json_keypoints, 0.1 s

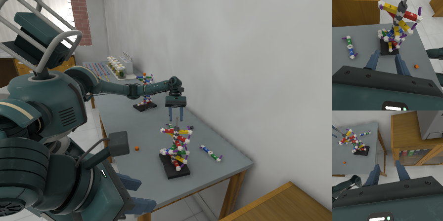R 480 -411 1132, 55 46 -70, 64 -77 0, 44. L 550 172 964, 8 -71 -69, -99 -12 0, 44. Base. Camera 529 -630 1429, -4 89 -46, 100 6 4
{"right": {"points": [414.1, -466.7, 1215.9, 459.5, -386.9, 1132.3, 500.6, -435.9, 1132.2]}, "left": {"points": [539.8, 257.8, 1047.5, 518.1, 168.4, 964.1, 581.6, 175.9, 964.1]}, "base": [0.0, 0.0, 0.000]}

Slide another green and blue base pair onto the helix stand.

{"right": {"points": [414.2, -466.8, 1215.8, 459.5, -387.0, 1132.1, 500.6, -436.0, 1132.0]}, "left": {"points": [517.6, 288.4, 1024.5, 515.8, 196.4, 941.1, 576.2, 217.4, 941.1]}, "base": [-0.1, 0.2, 0.000]}
